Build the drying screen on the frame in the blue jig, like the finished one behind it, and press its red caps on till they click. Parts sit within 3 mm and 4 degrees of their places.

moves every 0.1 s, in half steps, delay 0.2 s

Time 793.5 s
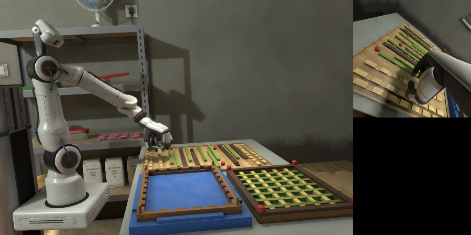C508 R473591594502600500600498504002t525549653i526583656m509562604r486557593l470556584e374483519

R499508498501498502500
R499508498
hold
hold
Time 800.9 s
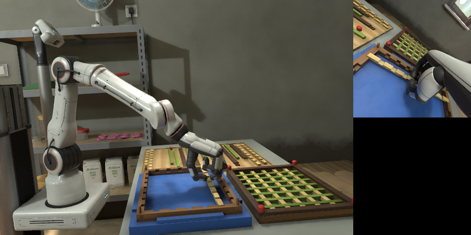C508 R523588482505600500600495502000t524552654i526581657m509564589r485561580l469560572e400486515

hold
hold
R498500501
Rt502506497i501495498
R498502501t501502499i500498499
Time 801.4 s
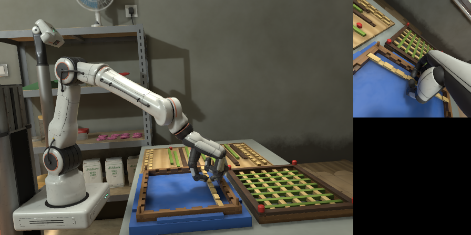C508 R523589482500600500600500502000t524552654i526581657m509564589r485561580l469560572e402487515

Rt500499500i500501500
Rt500498500i500502500
R497500500t500498500i500503500
R497498500t500497500i500504500
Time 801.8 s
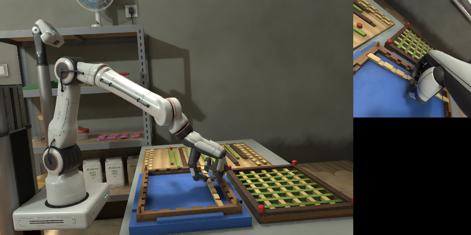C508 R523589482500600500600500502001t524551654i526581656m509564589r485561580l469560572e402487515

R500494500i499504501
R500482500
R498468504t500499500m500498505r500498503l500499502
R490452516m500499508r500499505l501497507
